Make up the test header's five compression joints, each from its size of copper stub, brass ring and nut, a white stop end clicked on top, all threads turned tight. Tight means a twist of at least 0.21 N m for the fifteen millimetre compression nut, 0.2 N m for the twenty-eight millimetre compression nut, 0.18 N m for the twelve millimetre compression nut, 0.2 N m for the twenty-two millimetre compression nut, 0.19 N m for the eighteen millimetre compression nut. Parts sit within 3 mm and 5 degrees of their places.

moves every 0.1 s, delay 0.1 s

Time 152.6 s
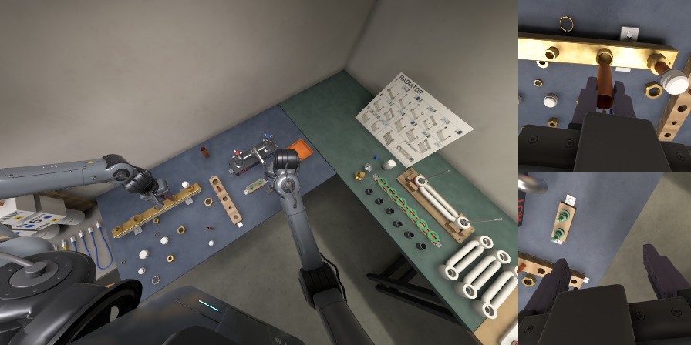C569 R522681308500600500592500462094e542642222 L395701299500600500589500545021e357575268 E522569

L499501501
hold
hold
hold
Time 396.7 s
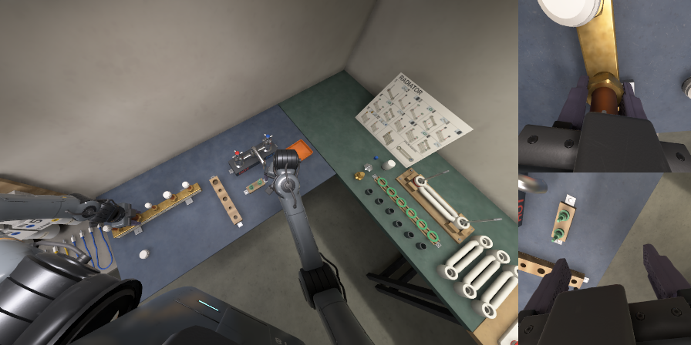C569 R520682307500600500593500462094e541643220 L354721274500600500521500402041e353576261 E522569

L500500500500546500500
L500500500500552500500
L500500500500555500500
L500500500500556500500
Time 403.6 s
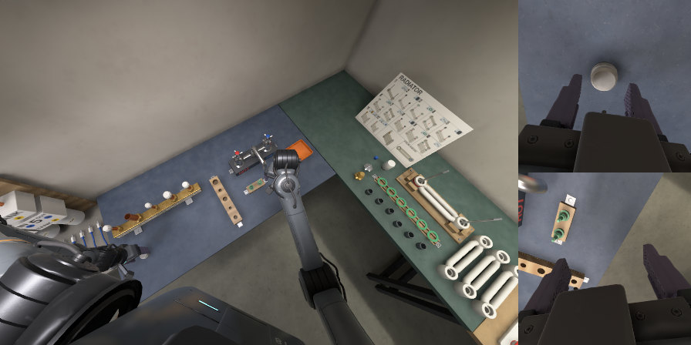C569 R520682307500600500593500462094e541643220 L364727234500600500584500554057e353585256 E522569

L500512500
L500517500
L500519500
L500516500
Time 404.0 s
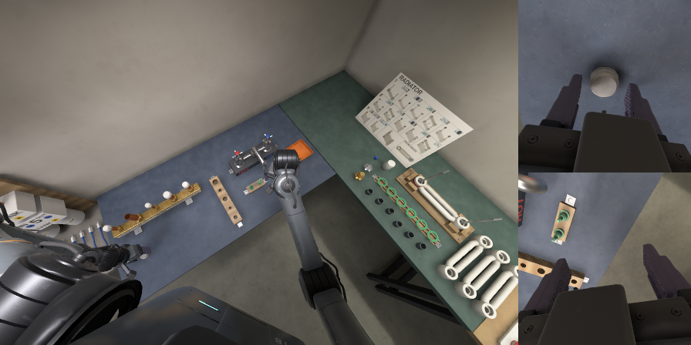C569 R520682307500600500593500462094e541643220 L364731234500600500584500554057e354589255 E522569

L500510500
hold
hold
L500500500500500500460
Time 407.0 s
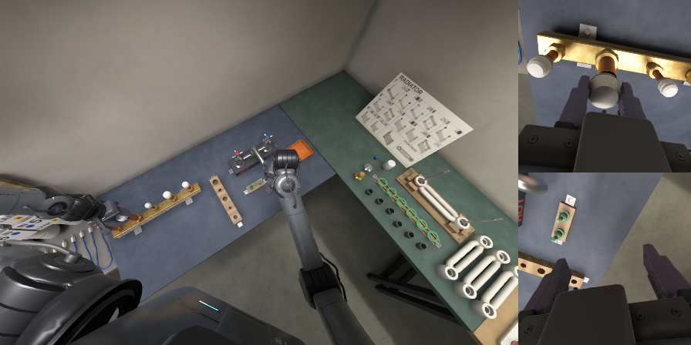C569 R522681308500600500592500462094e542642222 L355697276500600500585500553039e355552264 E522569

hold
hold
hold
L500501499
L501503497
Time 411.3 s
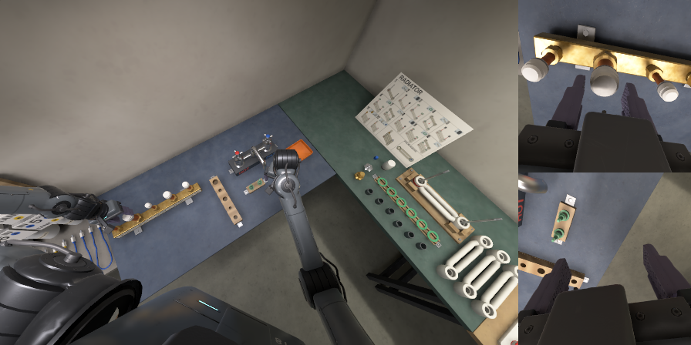C569 R522681308500600500592500462094e542642222 L355699276500600500585500553049e355554264 E522569

hold
hold
L500500500500500500467
hold
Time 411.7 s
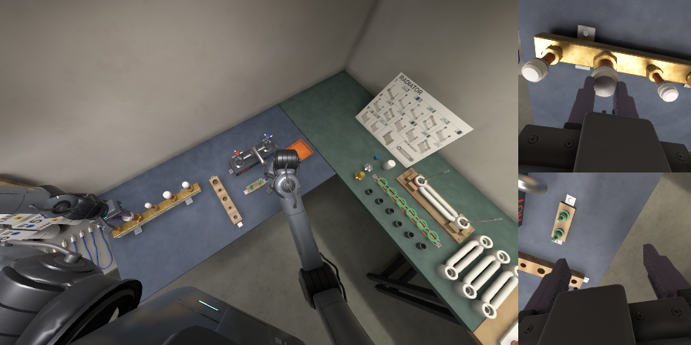C569 R522681308500600500592500462094e542642222 L355699276500600500585500553019e355554264 E522569

hold
hold
hold
hold
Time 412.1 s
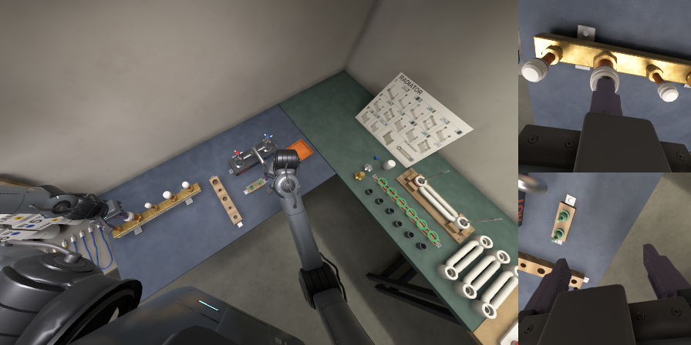C569 R522681308500600500592500462094e542642222 L355699276500600500585500553000e355554264 E522569

L500504500
L500507500
L501508499
L502511498
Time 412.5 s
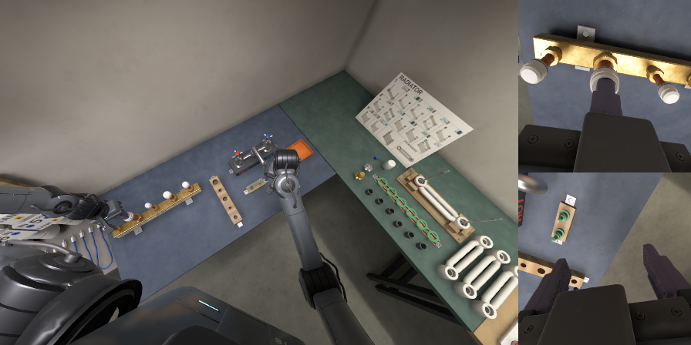C569 R522681308500600500592500462094e542642222 L355700276500600500585500553000e355555264 E522569

L503515498
L503517498
L503517498
hold
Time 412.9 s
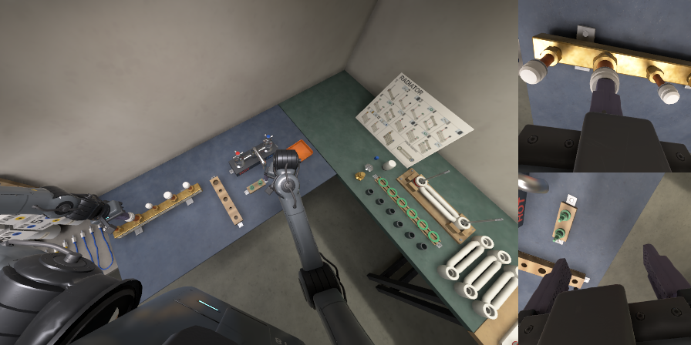C569 R520682307500600500593500462094e541643220 L354701274500600500585500553000e354556262 E522569

hold
L503508498
L503499497500500500540
L506489494500500500540
L509479490500501500540
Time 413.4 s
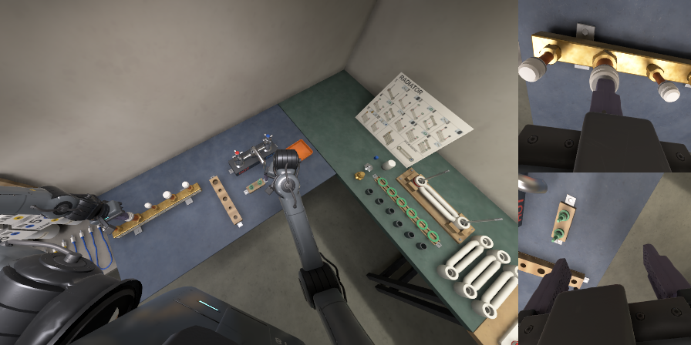C569 R522681308500600500592500462094e542642222 L356699275500600500585500553000e355555264 E522569

L518478479500504500540
L529484467500506500540
L537491458500506500540
L540495456500506500540
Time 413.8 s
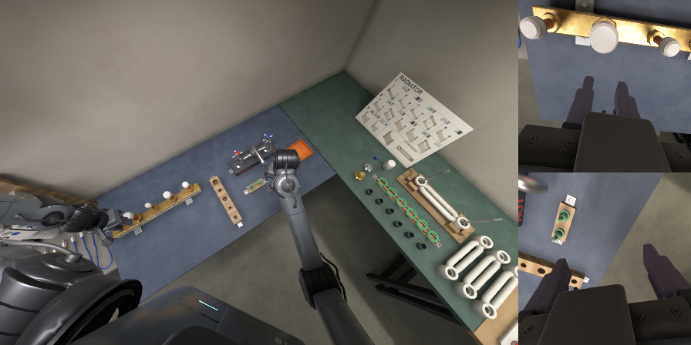C569 R522681308500600500592500462094e542642222 L366691264500600500588500548036e356546263 E522569

L540498455500507500540
L540501455500507499536
L540502455500507499500
L539502456500507500500
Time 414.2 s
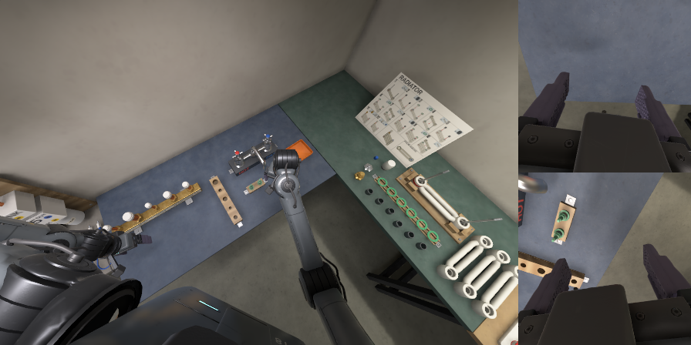C569 R522681308500600500592500462094e542642222 L384691244500600500592500539093e356550263 E522569

L533502463500506500500
L526501470500505500500
L518500479500503500500
L511501488
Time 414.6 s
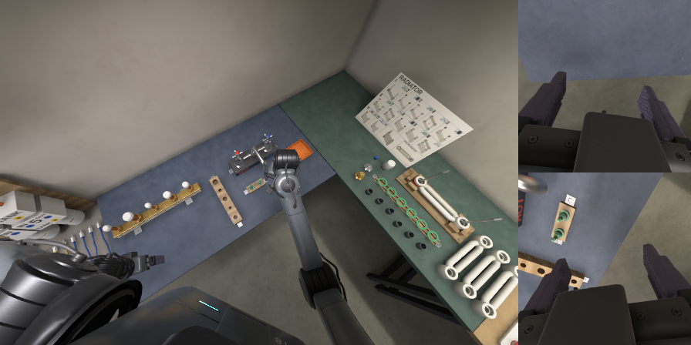C569 R522681308500600500592500462094e542642222 L397691229500600500595500530094e353564262 E522569

L505501495500501500500
hold
hold
hold
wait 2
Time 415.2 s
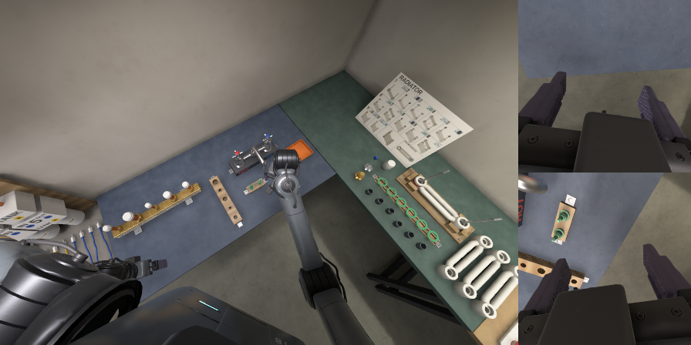C569 R522681308500600500592500462094e542642222 L399691227500600500596500529094e353568261 E522569

hold
L500501500
hold
hold
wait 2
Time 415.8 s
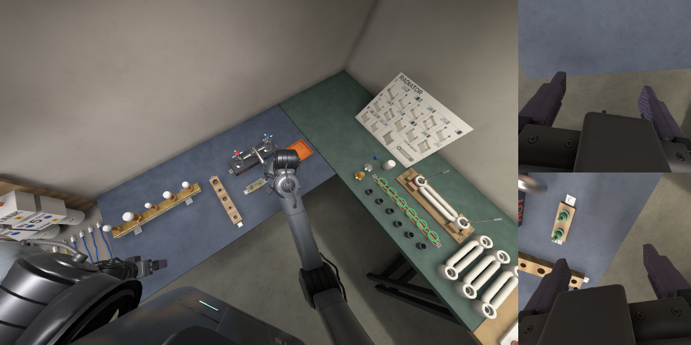C569 R522681308500600500592500462094e542642222 L399691227500600500596500529094e353568261 E522569

hold
hold
hold
hold
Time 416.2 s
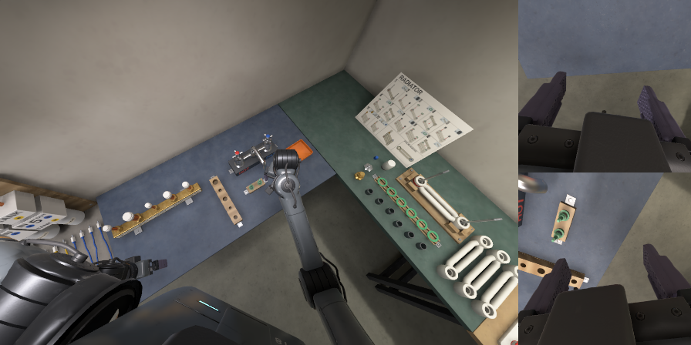C569 R522681308500600500592500462094e542642222 L399691227500600500596500529094e353568261 E522569

done
